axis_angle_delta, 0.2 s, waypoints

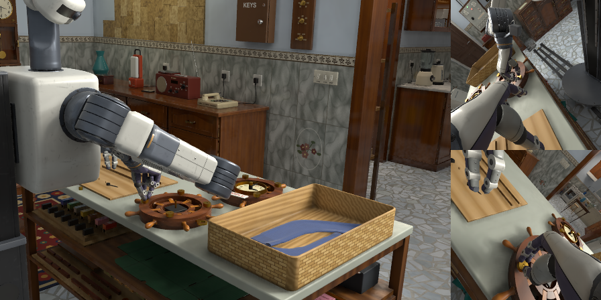R 381 73 60, 2 0 -100, 94 34 2, 4, tips 4 39 122, 23 53 124, 6 62 125, -10 43 56, -22 42 51. L 359 281 130, 0 0 -100, 0 100 0, 96, tips 15 12 123, 24 -101 126, 6 -106 126, -10 -40 66, -22 -39 60. Base. Camera -483 -1149 599, 69 68 -25, 71 -70 3

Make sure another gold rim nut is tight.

right position: -0.1 0.1 1.1; rotation: -0.13 0.88 -0.46 0.9; gripper: 0.0; thumb: 1.1 0.6 -0.1; index: 0.0 0.0 0.0; middle: -0.1 -0.8 -0.2; ring: 0.0 -0.1 0.1; little: 0.1 -0.1 0.1
left position: 0.0 0.0 0.0; thumb: -0.1 0.0 0.0; index: 0.0 -0.4 -0.2; middle: 0.0 0.0 0.0; ring: 0.0 0.0 0.0; little: 0.0 0.0 0.0
base: 0.0 0.0 0.0
